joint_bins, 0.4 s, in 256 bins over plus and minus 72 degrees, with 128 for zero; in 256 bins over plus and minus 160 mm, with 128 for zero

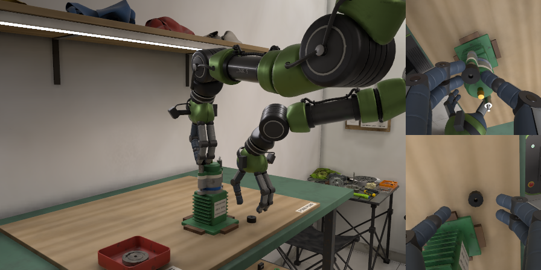R joints -19 12 66 -24 -43 -141, 571 -87 64, 0 0 -100, -99 12 0, 60, tips 0 -39 145, 12 38 147, -12 38 147. L joints -17 22 75 8 -57 167, 642 40 198, 0 0 -100, 89 -46 0, 21, tips 0 19 145, 12 -19 146, -12 -20 146. Torso joints 834. Base. Camera 60 715 366, 64 -76 -12, -76 -65 0

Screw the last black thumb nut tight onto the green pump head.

128 128 128 128 128 128 123 128 128 128 128 128 128 128 128 128 131 129 126 146 123 99 44 128 134 131 128 129 130 128 123 130 128 128 128 128
